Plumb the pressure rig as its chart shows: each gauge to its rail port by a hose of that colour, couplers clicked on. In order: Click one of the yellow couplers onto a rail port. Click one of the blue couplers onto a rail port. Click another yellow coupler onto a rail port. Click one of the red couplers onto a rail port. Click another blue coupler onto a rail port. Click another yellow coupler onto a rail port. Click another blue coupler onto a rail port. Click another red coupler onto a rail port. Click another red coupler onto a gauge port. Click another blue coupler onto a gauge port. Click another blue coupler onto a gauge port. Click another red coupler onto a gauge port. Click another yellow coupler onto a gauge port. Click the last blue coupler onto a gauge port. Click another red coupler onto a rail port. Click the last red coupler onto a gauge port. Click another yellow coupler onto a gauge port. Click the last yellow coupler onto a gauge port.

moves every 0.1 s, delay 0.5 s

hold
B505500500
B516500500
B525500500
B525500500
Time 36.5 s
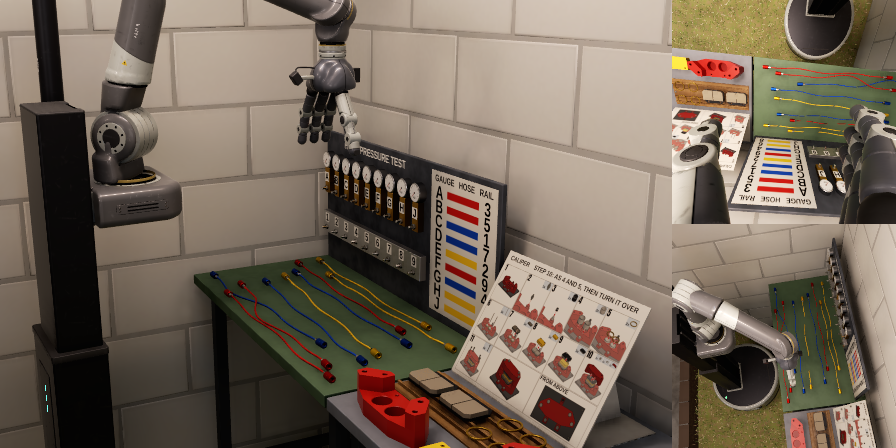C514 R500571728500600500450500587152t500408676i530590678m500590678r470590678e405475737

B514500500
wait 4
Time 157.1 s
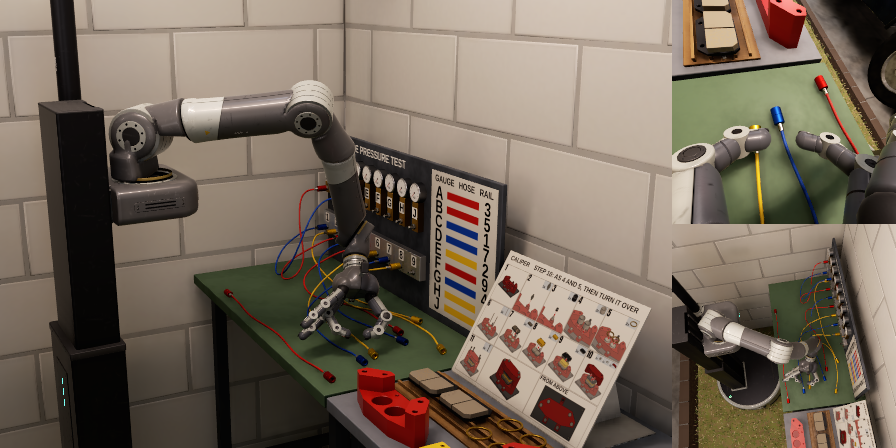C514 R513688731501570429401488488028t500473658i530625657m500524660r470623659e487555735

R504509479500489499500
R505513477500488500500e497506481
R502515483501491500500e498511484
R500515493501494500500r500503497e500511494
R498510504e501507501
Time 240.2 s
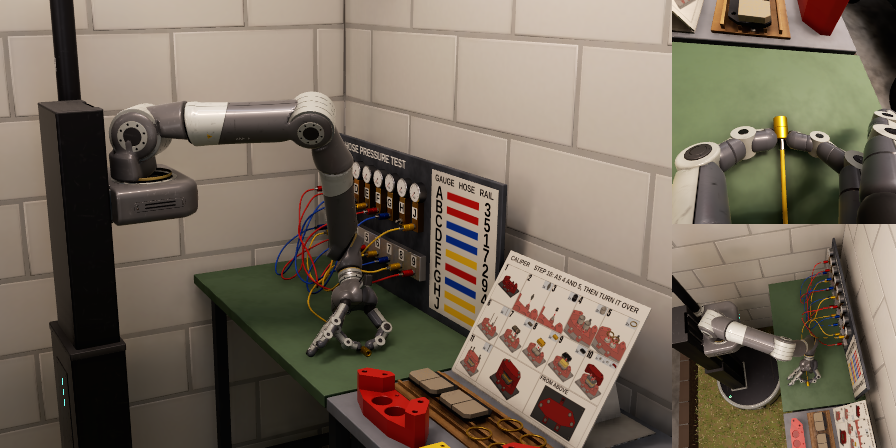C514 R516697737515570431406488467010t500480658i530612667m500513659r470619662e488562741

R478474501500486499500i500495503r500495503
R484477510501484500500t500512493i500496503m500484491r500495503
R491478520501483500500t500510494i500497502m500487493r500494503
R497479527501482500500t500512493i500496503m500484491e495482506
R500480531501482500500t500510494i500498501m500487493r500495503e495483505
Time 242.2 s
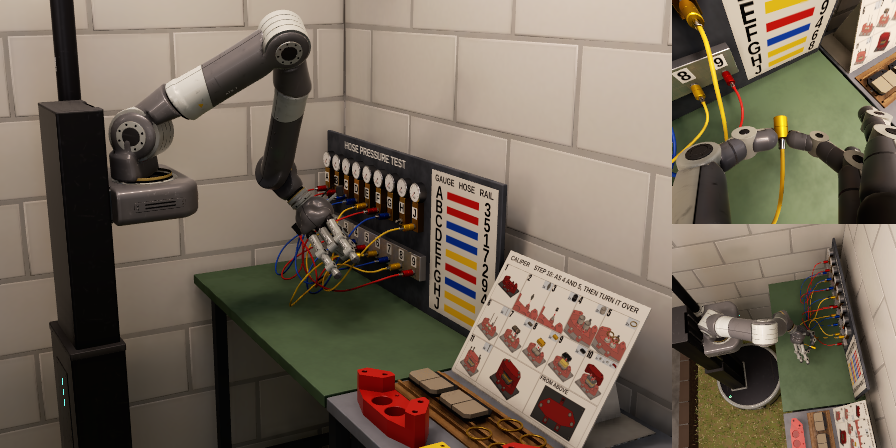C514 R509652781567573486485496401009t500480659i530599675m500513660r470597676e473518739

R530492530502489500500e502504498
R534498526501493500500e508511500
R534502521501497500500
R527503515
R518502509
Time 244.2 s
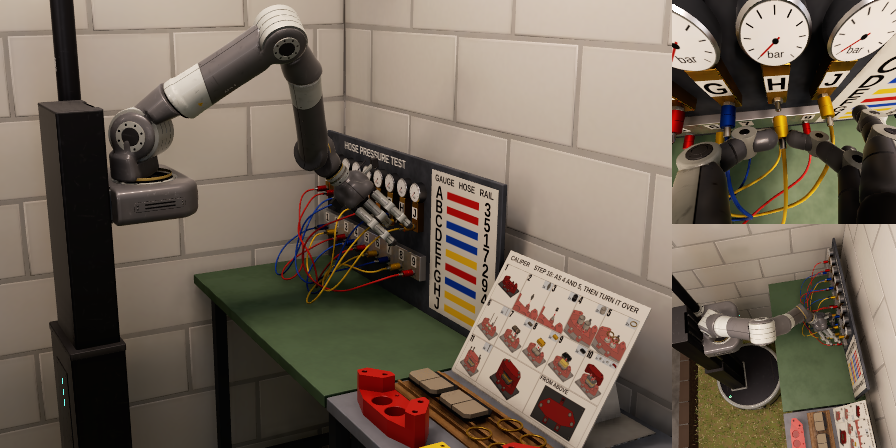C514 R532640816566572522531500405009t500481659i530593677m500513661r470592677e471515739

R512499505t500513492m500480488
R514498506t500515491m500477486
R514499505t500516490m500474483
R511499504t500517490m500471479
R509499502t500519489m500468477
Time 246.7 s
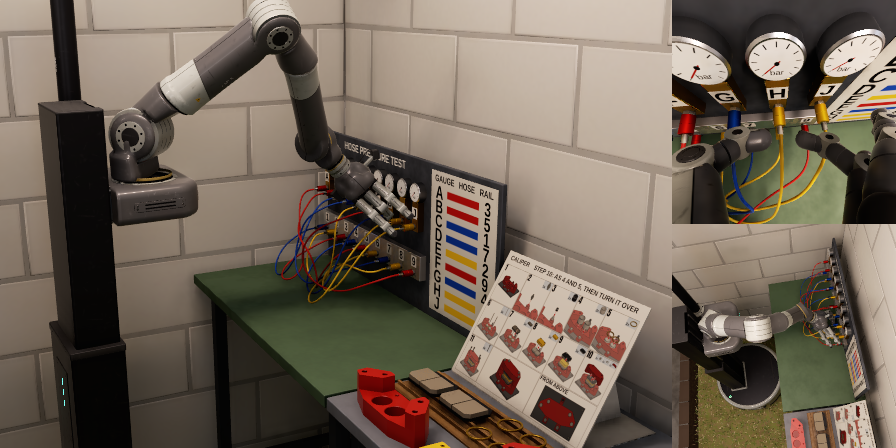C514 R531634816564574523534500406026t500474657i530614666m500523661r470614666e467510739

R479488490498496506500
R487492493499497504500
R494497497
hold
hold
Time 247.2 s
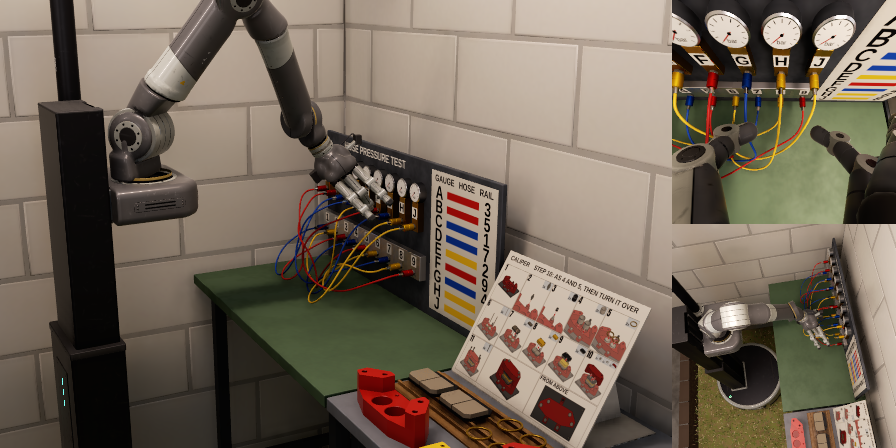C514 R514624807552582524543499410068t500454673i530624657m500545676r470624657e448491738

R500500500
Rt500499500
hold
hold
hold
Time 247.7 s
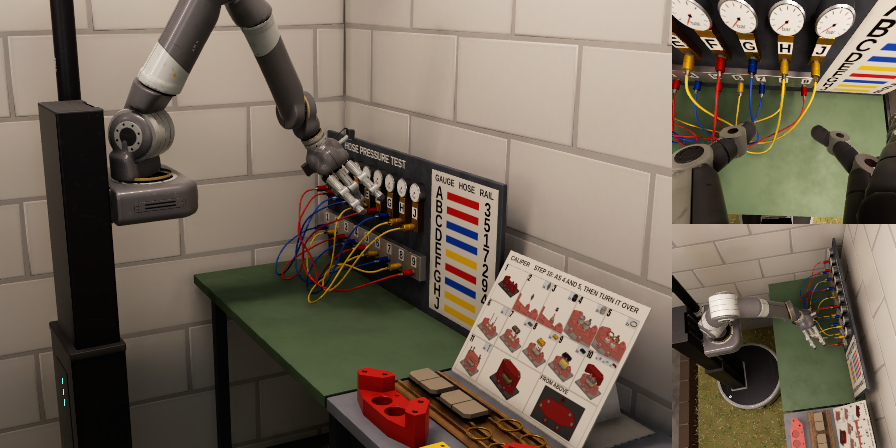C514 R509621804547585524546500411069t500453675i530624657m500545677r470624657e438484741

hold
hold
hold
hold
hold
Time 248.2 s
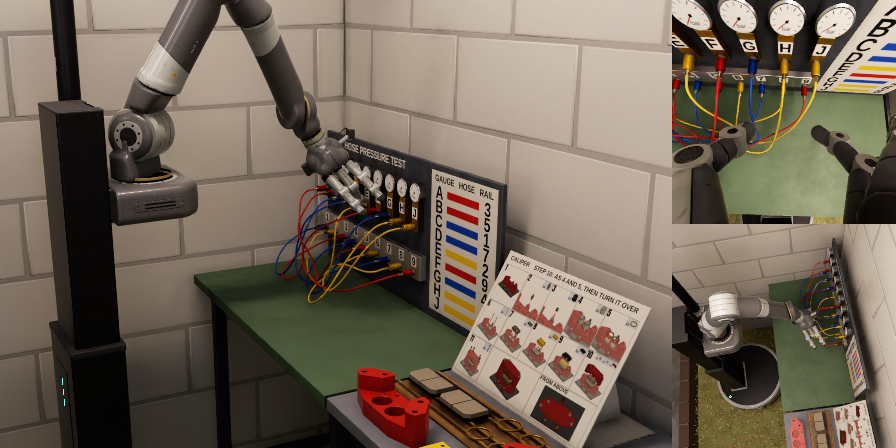C514 R509621804547585524546500411070t500452675i530624657m500545677r470624657e438484741

hold
hold
hold
hold
hold
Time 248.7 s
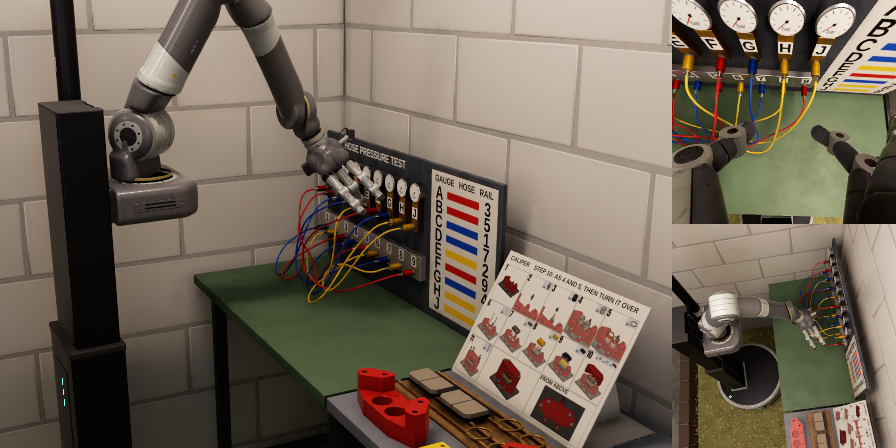C514 R509621804547585524546500411070t500452675i530624657m500545677r470624657e438484741

done
